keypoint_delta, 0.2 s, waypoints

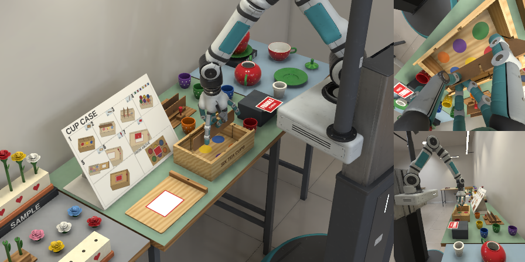R 58 1300 1822, 9 99 11, -78 0 63, 2, tips 0 -6 146, 89 -29 145, 6 8 147, -6 8 147, -89 -29 145. Base. Camera 1435, 0 59 81, 100 1 0

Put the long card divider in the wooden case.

R501503500493500503500500497t500507496i500500500m494493495r506493495l500500500 B500500500
